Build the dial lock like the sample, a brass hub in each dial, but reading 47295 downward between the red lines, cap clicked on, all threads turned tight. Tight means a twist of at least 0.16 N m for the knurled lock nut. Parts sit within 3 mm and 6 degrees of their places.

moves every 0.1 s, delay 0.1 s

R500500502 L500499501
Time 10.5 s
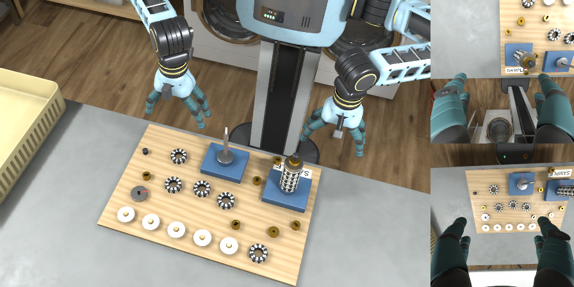C552 R480696424500600500595500469112t519434631i519566631m481566631r481434631e456654496 L570708415500600500405500531112t519566631i519434631m481434631r481566631e639664448

R502500501500499499500
R507503499499498496500
R518508496497495490500
R532514494494491482500
R547516492491488473500
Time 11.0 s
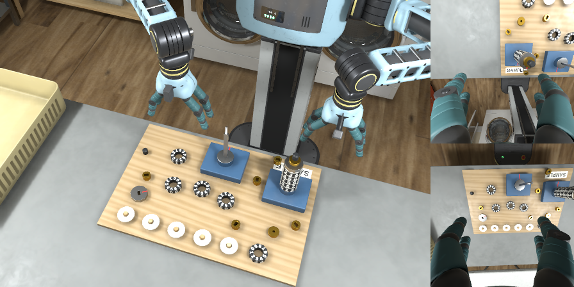C552 R482697424504600499596495471112t519434631i519566631m481566631r481434631e456655496 L570708415500600500405500531112t519566631i519434631m481434631r481566631e639664448

R560513490488486465500
R569504489484487457500e485533502
R573491489481490450500e484539503
R569473489477495444500e481545508
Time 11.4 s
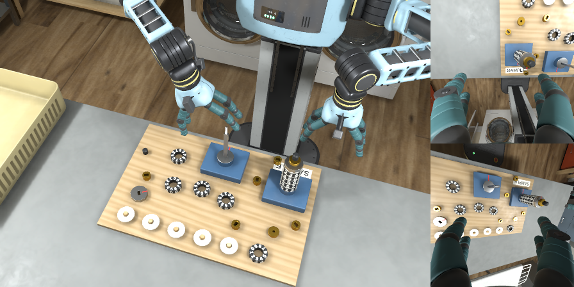C552 R502702420541591491590458488112t519434631i519566631m481566631r481434631e452664496 L570708415500600500405500531112t519566631i519434631m481434631r481566631e639664448

R556455487475503440500e480550513 L500500502
R532440484475513438500e480553519
R501431479477524438500e481555524
R466433475481534440500e482555531
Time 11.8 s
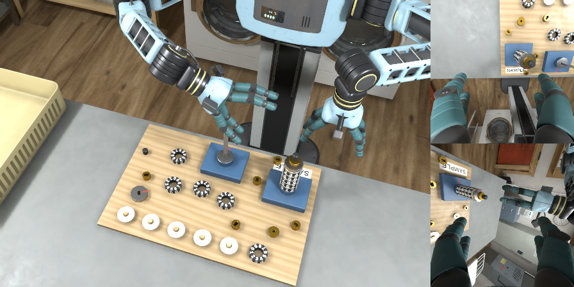C552 R524688415587541473544410507112t519434631i519566631m481566631r481434631e445679499 L570708415500600500405500531112t519566631i519434631m481434631r481566631e639664448

R434444474489543444500e484552536
R417461477500546449500e489548536
R424480484512541454500
R449498490522530459500e501533517
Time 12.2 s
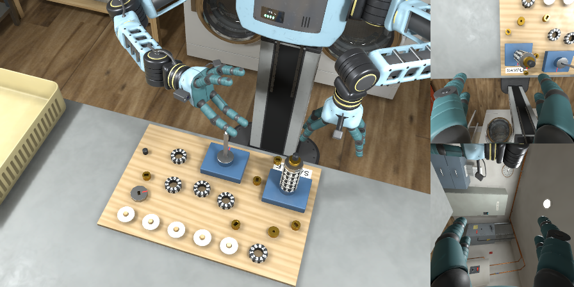C552 R507666405571477433484403516112t519434631i519566631m481566631r481434631e439695511 L570708415500600500405500531112t519566631i519434631m481434631r481566631e639664448

R477514496529518464500e505526507
R496530502536508470500e507524504
R494544511542504473500e504520510
R470558524548505474500e497516525
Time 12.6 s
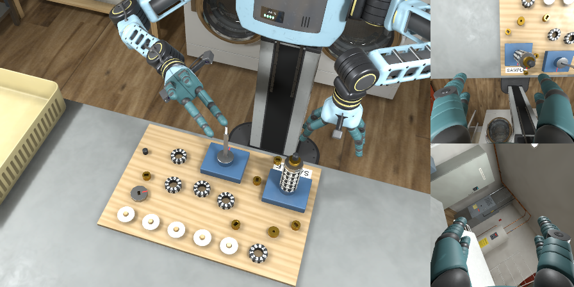C552 R493668401538479410445417496112t519434631i519566631m481566631r481434631e439705516 L570708416500600500405500531112t519566631i519434631m481434631r481566631e639664448

R440566540552510473500e489510543
R424566556552513475500e485501554
R429557568549513479500e485493556
R446545573545510484500e487486551
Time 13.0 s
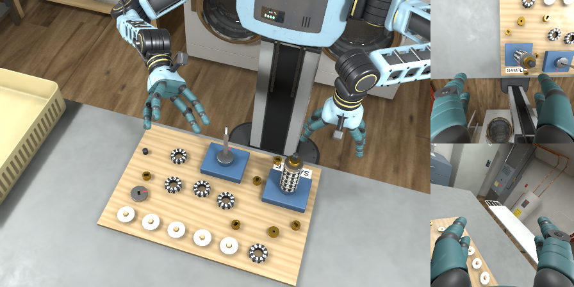C552 R477690412530524408422451462112t519434631i519566631m481566631r481434631e436709529 L570708415500600500405500531112t519566631i519434631m481434631r481566631e639664448

R465532572540507488500e490483543
R479522567534504491500e493481534
R489514558528502494500e495482526
R494508547522500496500e497486517
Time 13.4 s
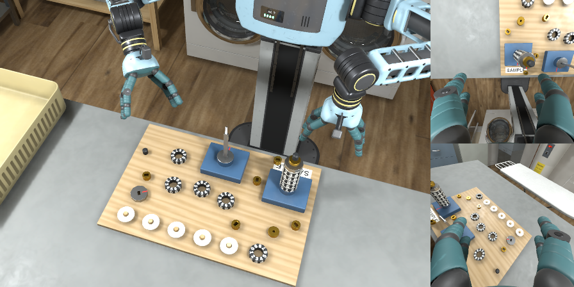C552 R462705437529561426412486454112t519434631i519566631m481566631r481434631e432704545 L570708416500600500405500531112t519566631i519434631m481434631r481566631e639664448

R497504535517500498500
R499501522511500499500
hold
hold
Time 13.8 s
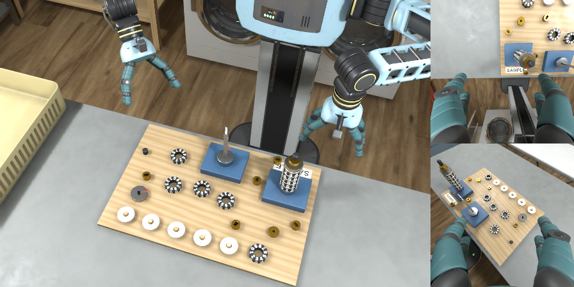C552 R460707451531575441412499452112t519434631i519566631m481566631r481434631e431699551 L570708416500600500405500531112t519566631i519434631m481434631r481566631e639664448

hold
hold
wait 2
R501499502
hold
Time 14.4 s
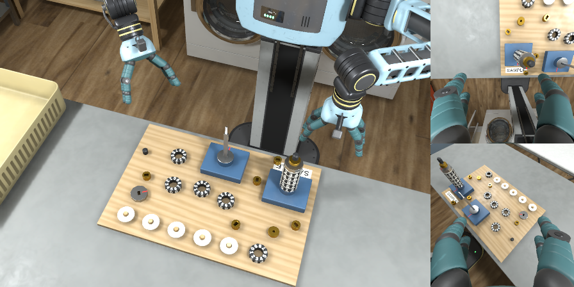C552 R460707451531576443412500452112t519434631i519566631m481566631r481434631e431699551 L570708416500600500405500531112t519566631i519434631m481434631r481566631e639664448

hold
hold
B501501498
B504504488
B509509472
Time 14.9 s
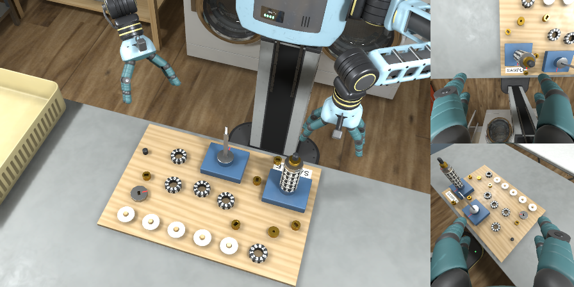C552 R460707451531576442412500453112t519434631i519566631m481566631r481434631e431698551 L570708415500600500405500531112t519566631i519434631m481434631r481566631e639664448

B512513459
R501500499 B512513459
B509509472
hold
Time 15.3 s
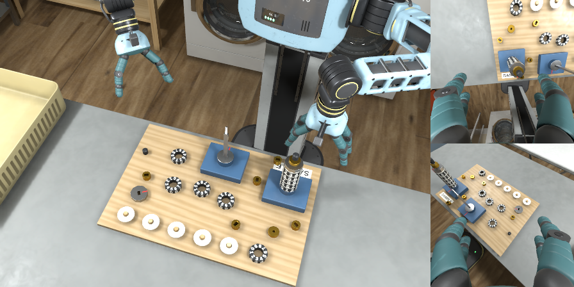C552 R454707456525576440408500462112t519434631i519566631m481566631r481434631e436699558 L560708409500600500409500541112t519566631i519434631m481434631r481566631e632664435

hold
hold
hold
hold
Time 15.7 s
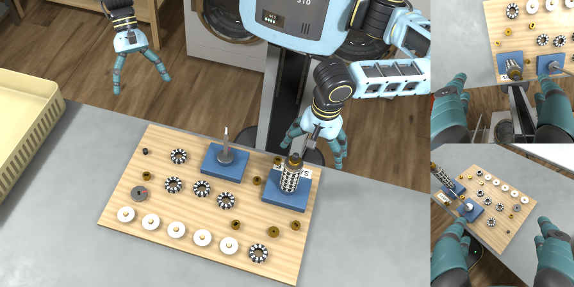C552 R453707457524576439407500463112t519434631i519566631m481566631r481434631e436698560 L558708409500600500409500542112t519566631i519434631m481434631r481566631e631664432

hold
hold
hold
hold
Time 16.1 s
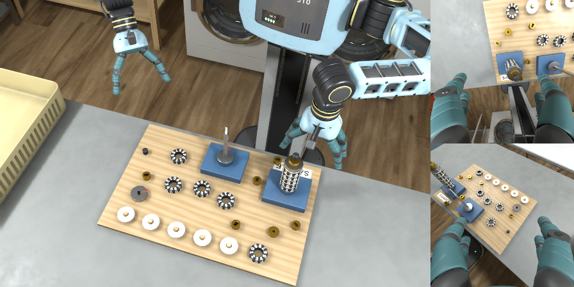C552 R453707457524576439407500463112t519434631i519566631m481566631r481434631e436698560 L558708408500600500409500542112t519566631i519434631m481434631r481566631e630664432

R501505498t500511500i500489500m500489500r500511500
R501512492t500512500i500488500m500488500r500512500
R501525482t500511500i500489500m500489500r500511500
R501536474t500511499i500490499m500490499r500510499
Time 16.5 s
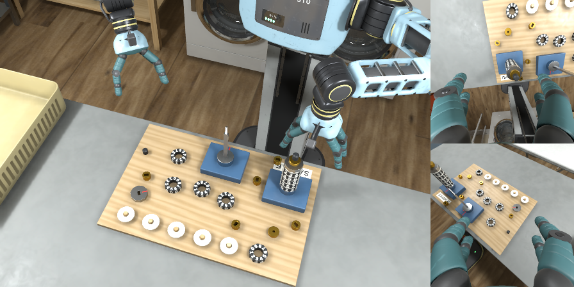C552 R453709456524576439407500463100t519443632i519559632m481559632r481441632e436699559 L558708408500600500409500542112t519566631i519434631m481434631r481566631e630664432

R501545467t500511500i500489500m500489500r500511500
R501549463t500511500i500489500m500489500r500511500
R502552461t500505500i500489500m500489500r500511500
R502553461t500505500i500496500m500496500r500504500
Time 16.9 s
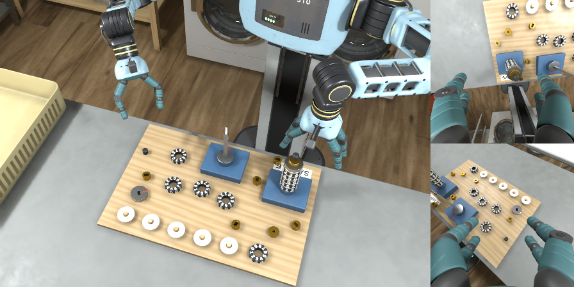C552 R453723445524576439407501463075t519455631i519547631m481547631r481453631e438708550 L558708408500600500409500542112t519566631i519434631m481434631r481566631e630664432

R502553461t500504500i500496500m500496500r500504500
R502552462t500504500i500495500m500495500r500505500
R502549466t500511499i500482498m500482498r500518498
R501544471499500501500t500504500i500495500m500495500r500505500
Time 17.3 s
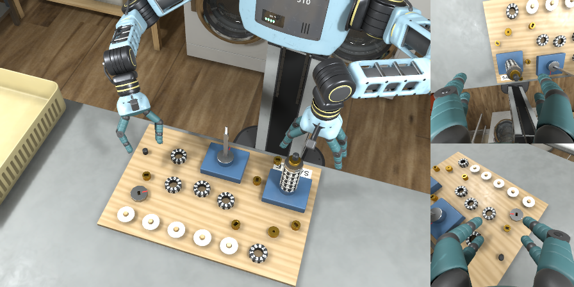C552 R454741431525576440407501463064t519461631i519540631m481540631r481460631e443717539 L558708408500600500409500542112t519566631i519434631m481434631r481566631e630664432

R501533481t500498500i500503500m500502500r500497500
R500523489
R500515496m500506500
R500510499i500502500
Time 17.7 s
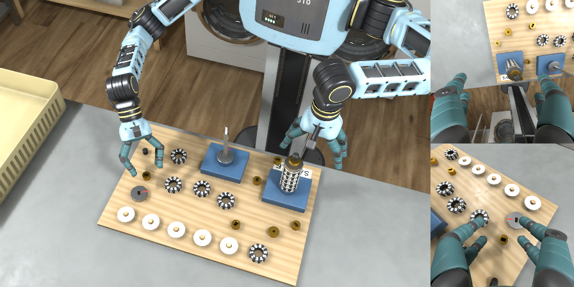C552 R454754423525576439407500463058t519462631i519537631m481536631r481463631e447722533 L558708408500600500409500542112t519566631i519434631m481434631r481566631e630664432

R500507501r500499500
R501505501
R501504501
R501503501
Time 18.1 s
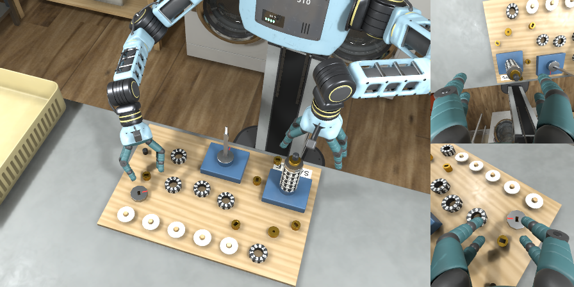C552 R454757423524576439407500463061t519461631i519539631m481539631r481461631e448723532 L558708408500600500409500542112t519566631i519434631m481434631r481566631e630664432

hold
hold
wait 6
R500502501t500505500i500495500m500495500r500505500
R499505501t500512500i500488500m500488500r500512500
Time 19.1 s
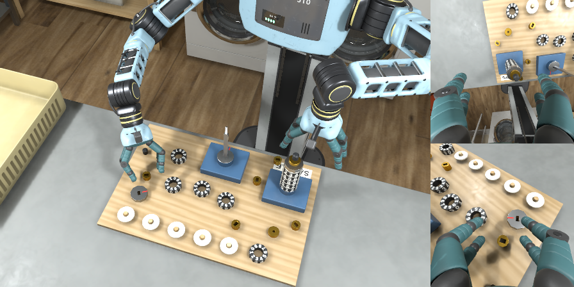C552 R454758423524576439407500463061t519461631i519539631m481539631r481461631e448724532 L558708408500600500409500542112t519566631i519434631m481434631r481566631e630664432

R499510501t500512500i500488500m500488500
R500512502t500512500i500488500m500488500r500512500
R500512502t500512500i500487500m500488500r500512500
R500509501t500512500i500487500m500488500r500513500
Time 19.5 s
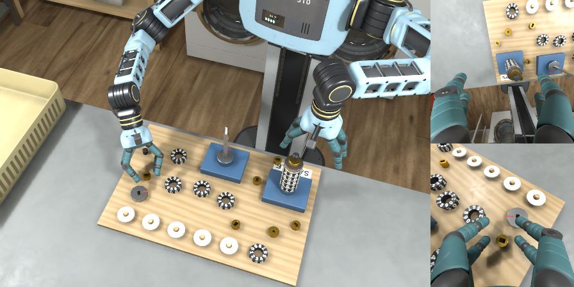C552 R454761423524576439407500463038t519473631i519528631m481528631r481472631e449724532 L558708408500600500409500542112t519566631i519434631m481434631r481566631e630664432

R500505501t500503499i500495499m500496499r500505499
R501502501t500509497i500486495m500486495r500515495
Rt500515493i500477489m500477489r500524489
Rt500519491i500472485m500471485r500529485
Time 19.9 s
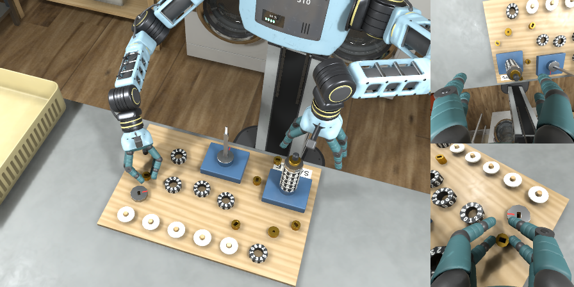C552 R454764423524575439407500463017t519483630i519516630m481518630r481482631e450725533 L558708408500600500409500542112t519566631i519434631m481434631r481566631e630664432

Rt500513494i500480489m500472486
Rt500506498i500490495m500475489r500524489
R500494501t500499501i500499500m500484495r500515494
R501488501t500493503i500509504m500494499r500505499
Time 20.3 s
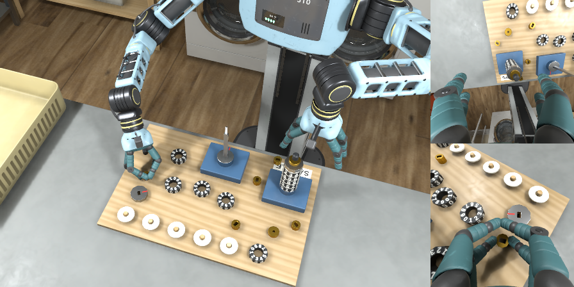C552 R454764423524576439407500463000t519492627i519504625m481517630r481484630e450725533 L558708408500600500409500542112t519566631i519434631m481434631r481566631e630664432

R505478502500502500500t500492503i500511504m500497499r500503499
R512470503500505500500r500503499
R524461505500508500500t500503498i500497498m500487495r500513495
R534454507500510500500t500512495i500483492m500477490r500523490
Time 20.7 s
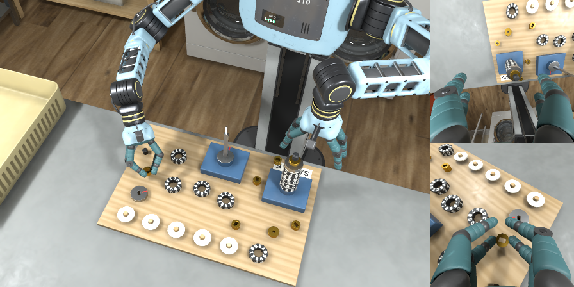C552 R456756423522576438406500466012t519485630i519513629m481518631r481482631e448724533 L558708408500600500409500542112t519566631i519434631m481434631r481566631e630664432

R542450508500510500500t500516492i500477487m500471485r500529485
R546449508500510499500t500511495i500483491m500472486
R548449508499510499500t500506497i500491495m500476488r500524488
R548450508500510499500t500499501i500500501m500485494r500515494
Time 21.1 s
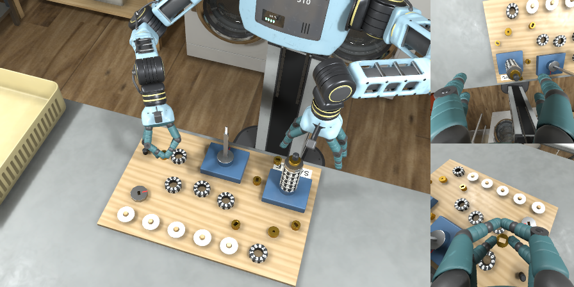C552 R469739426514576436402500478000t519493627i519503625m481517630r481484630e448723533 L558708408500600500409500542112t519566631i519434631m481434631r481566631e630664432

R549451508500509500500t500492503i500509504m500495498r500505498
R551453508500508500500t500491503i500512504m500497499r500503499e509493461
R554457509500508500500t500496502i500506502m500493498r500507498
R556462511500507500500t500507497i500492496m500482493r500518493
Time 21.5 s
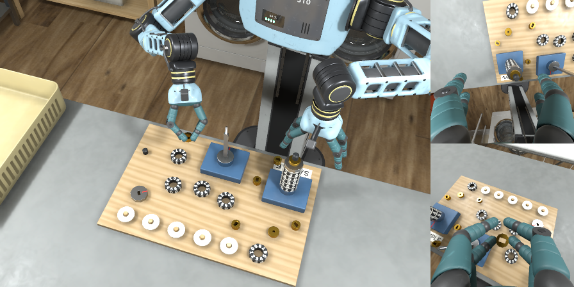C552 R486723429507575435401500489010t519485629i519511629m481518630r481482631e450722524 L558708408500600500409500542112t519566631i519434631m481434631r481566631e630664432

R555474513500506500500t500516493i500479488m500472486r500528486
R551485514500505500500i500479489m500471486r500528486
R537496511t500508496i500487493m500472486
R523502508500502499500t500502499i500496498m500480491r500520491
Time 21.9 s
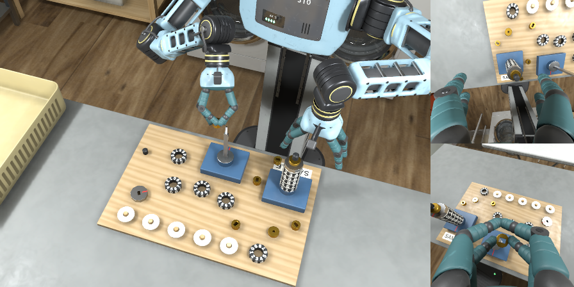C552 R504715433502575434400499497000t519493627i519503625m481516630r481483630e457720510 L559708408500600500409500542112t519566631i519434631m481434631r481566631e630664432

R510505504t500496502i500505502m500490497r500510496
R504506503t500491503i500512504m500497499r500503499
R500504502500500500500t500492503i500511504
R499504502t500501499i500499499m500487495r500513495
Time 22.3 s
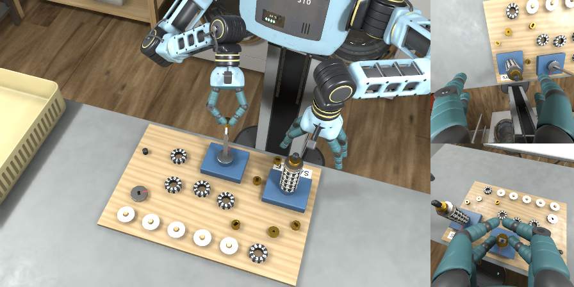C552 R508716434501575434400500498006t519487629i519510627m481518631r481482631e460721507 L558708408500600500409500542112t519566631i519434631m481434631r481566631e630664432

Rt500512495i500484492m500476489r500524489
R500502501t500516492i500477488m500471485r500529485
Rt500511495i500483491m500472486
Rt500505498i500491496m500476488r500525488
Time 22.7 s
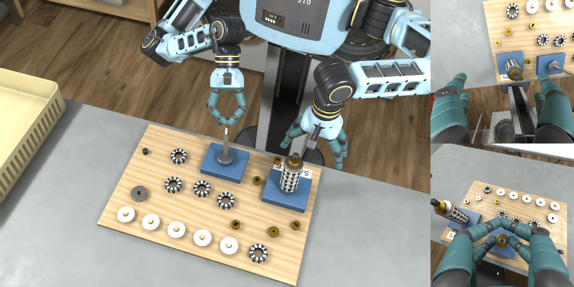C552 R508717434501575434400500498000t519493626i519503624m481516630r481483630e460722508 L559708408500600500409500542112t519566631i519434631m481434631r481566631e630664432

Rt500499501i500500501m500485494r500516494
Rt500493503i500510504m500495498r500506498
Rt500491503i500512504m500497499r500503499
Rt500496501i500506502m500492497r500508497
R501503501t500507497i500491496m500481492r500519492
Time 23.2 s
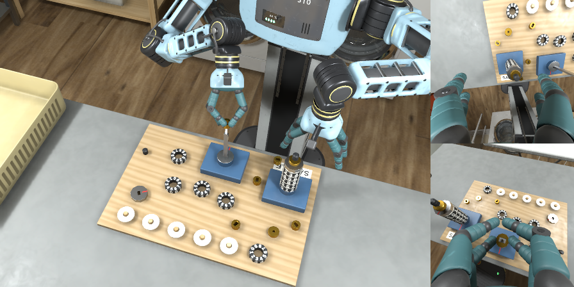C552 R508717434501575434400500498007t519487629i519510628m481518630r481483631e460722508 L559708408500600500409500542112t519566631i519434631m481434631r481566631e630664432

R501507501t500516492i500478488m500471485r500529485
R501513502t500514494m500472486
R500518502t500508496i500487493m500472486
R500519502t500502500i500496499m500480492r500520492
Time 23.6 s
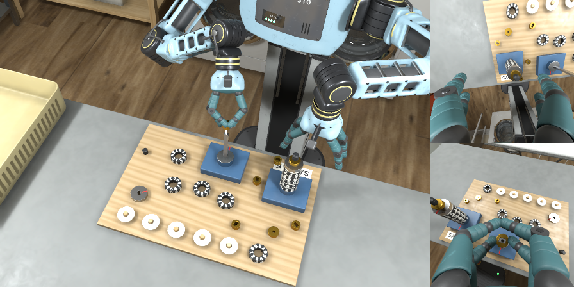C552 R509720434501575434400500498000t519493626i519503625m481517630r481484630e460723509 L559708408500600500409500542112t519566631i519434631m481434631r481566631e630664432

R499519501t500496502i500505502m500490496r500511496e496505511
R500519501t500491504i500512505m500497500r500503500
R500522501r500503499
R500529502t500501499i500498499m500486495r500514495
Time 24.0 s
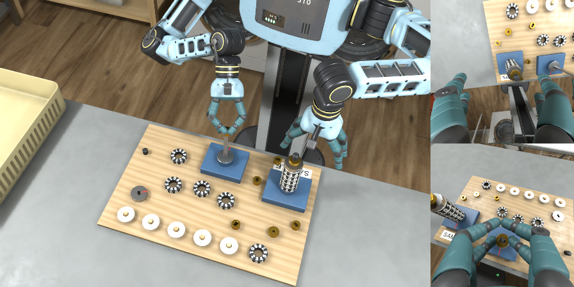C552 R509726434501575434400500498002t519489628i519507627m481517630r481483631e459725513 L559708408500600500409500542112t519566631i519434631m481434631r481566631e630664432

R500535502t500512494i500483491m500475488r500525488
R500540501t500516492i500477487m500471485r500529485
R500542501t500511495i500483491e499509520
R500539501t500506498i500492496m500475488r500525488
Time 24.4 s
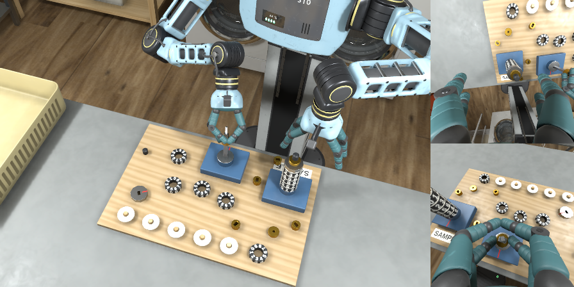C552 R508738434501575434400500498000t519492626i519503625m481517630r481484630e459729519 L559708408500600500409500542112t519566631i519434631m481434631r481566631e630664432

R500534502t500499501i500501501m500485494r500515494
R500524502t500493503i500510504m500494498r500505498
R500515501t500491503i500512504m500497499r500503499
R500507501t500496501i500506502m500492497r500508497
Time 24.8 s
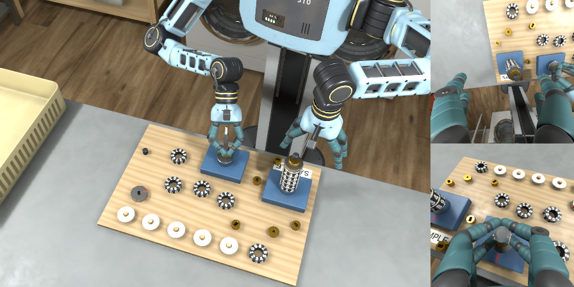C552 R508750434501575434400500498000t519490628i519506626m481517631r481483631e459731525 L558708408500600500409500542112t519566631i519434631m481434631r481566631e630664432

Rt500507497i500490496m500481492r500519492
Rt500516492i500478488m500471485r500529485
Rt500514494
Ri500487493m500472486
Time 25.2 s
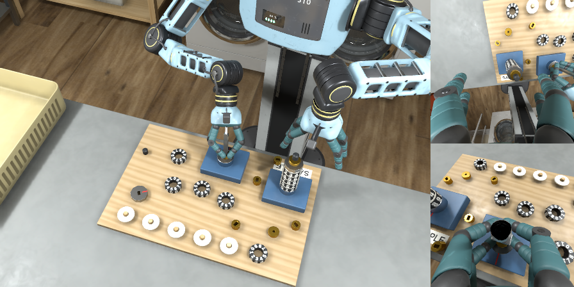C552 R508752434501575434400500498000t519492626i519504625m481517630r481483630e459732525 L559708408500600500409500542112t519566631i519434631m481434631r481566631e630664432

Rt500502499i500496498m500480491r500520491
Rt500496502i500505502m500490496r500511496
Rt500492504i500510504m500495499r500505499
Rt500484505i500518506m500504501r500497501
Rt500471504i500532506m500520502r500480502
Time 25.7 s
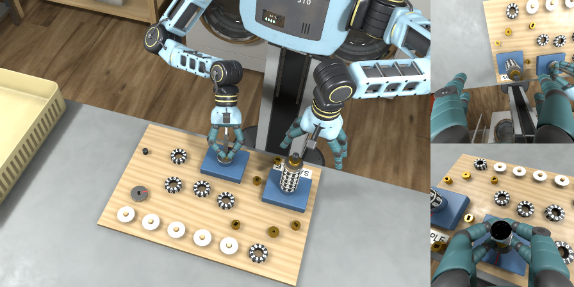C552 R508752434501575434400500498006t519487629i519509627m481518631r481483631e459732525 L558708408500600500409500542112t519566631i519434631m481434631r481566631e630664432

Rt500465502i500539503m500531501r500469501
R500499502t500473500i500532501m500529500r500471500
R499498507i500519499
R498496514500499500500t500495499
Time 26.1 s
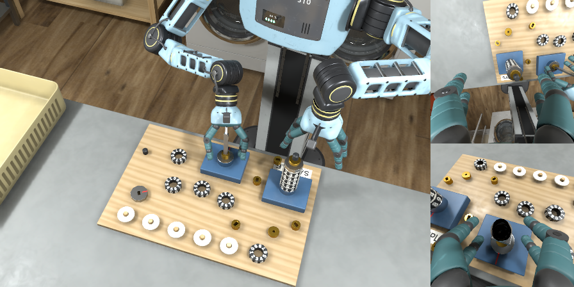C552 R508752435501575434400500498078t519452632i519546632m481545632r481455632e459732525 L559708408500600500409500542112t519566631i519434631m481434631r481566631e630664432

R492491525500496500500r500496499
R485485533500492500500t500500499i500501499
R472477534500489500500e464470538
R462470527500487500500e460459539
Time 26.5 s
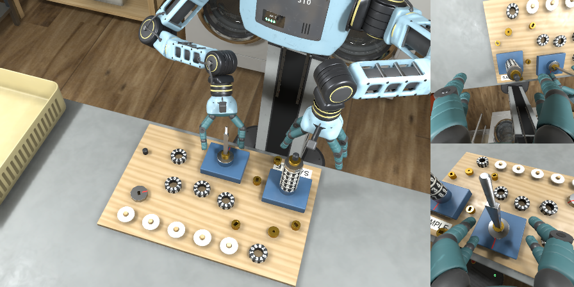C552 R505749443505575434400500492085t519449631i519551631m481550632r481450631e454730532 L559708408500600500409500542112t519566631i519434631m481434631r481566631e630664432

R455466511500487500500
R454466492500488500500
R459473471500489500500
R469483455500490500500
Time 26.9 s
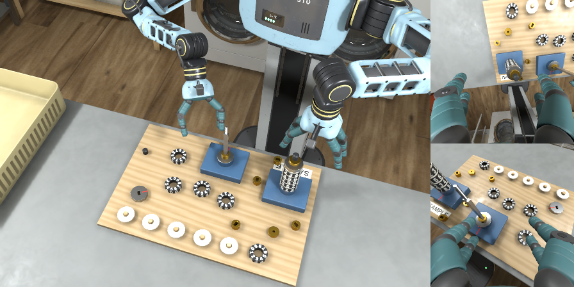C552 R490738445515575436403500477085t519449631i519551631m481550632r481449631e442716542 L558708408500600500409500542112t519566631i519434631m481434631r481566631e630664432

R484499446500491500500
R498513444499492500500
R511528448499492501500
R518537455499493501500
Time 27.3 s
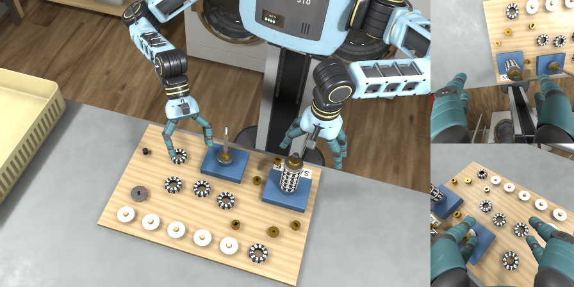C552 R485738427522576438406501467085t519449631i519551631m481550632r481449631e444716531 L558708408500600500409500542112t519566631i519434631m481434631r481566631e630664432

R521540465499495501500
R519538474499496500500
R514531485
R509522493
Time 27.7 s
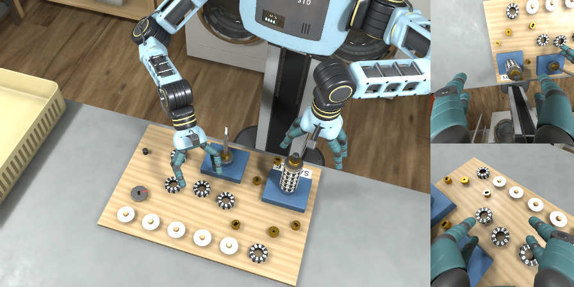C552 R492751414526575440408501460085t519449631i519551631m481550632r481449631e452722520 L559708408500600500409500542112t519566631i519434631m481434631r481566631e630664432

R504515499500500501500e504502497
R502510501
R501507501
R501506501
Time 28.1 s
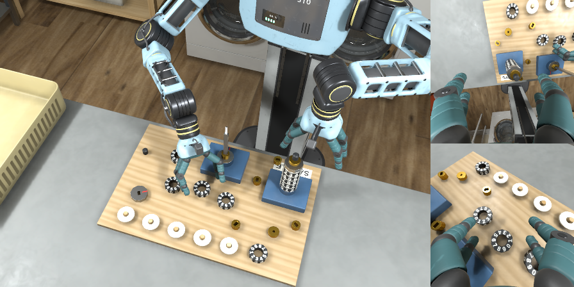C552 R493757413526576440408500460085t519449631i519551631m481550632r481449631e454723518 L558708408500600500409500542112t519566631i519434631m481434631r481566631e630664432

R501504501
R500503501
hold
hold
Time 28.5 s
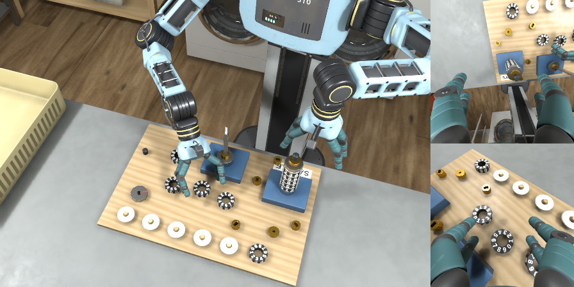C552 R493758413526576440408500460085t519449631i519551631m481550632r481449631e454724518 L558708408500600500409500542112t519566631i519434631m481434631r481566631e630664432

hold
R500501501500501500500t500507500i500493500m500495499r500506500
R500504501500502500500t500513500i500487500m500489499r500512500
R500509501500503500500t500513500i500487500m500489500r500512500
R500512501499503500500t500513500i500487500m500488500r500512500
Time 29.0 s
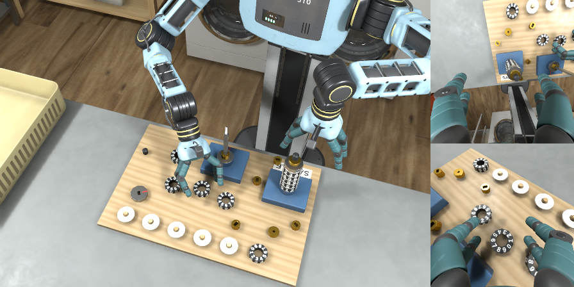C552 R493759413525576440408500461069t519458631i519543631m481544631r481456631e454724519 L558708408500600500409500542112t519566631i519434631m481434631r481566631e630664432

R500512501t500512500i500488500m500488500r500512500
R500510502t500511500i500488500m500488500r500512500
R500506502t500505500i500495500m500489500r500510500
Rt500504500i500495500m500495500r500505500
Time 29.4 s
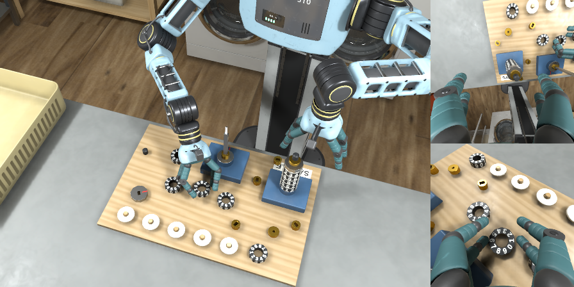C552 R493763413524575439407500463042t519472631i519530631m481531631r481469631e455726519 L558708408500600500409500542112t519566631i519434631m481434631r481566631e630664432

Rt500501500i500499500m500499500r500502500
Rt500506499i500490498m500491498r500510498
Rt500512496i500481494m500480494r500521494
R500499500t500516495i500475492m500473491r500527491
R500495501t500496501i500504502m500496500r500503500
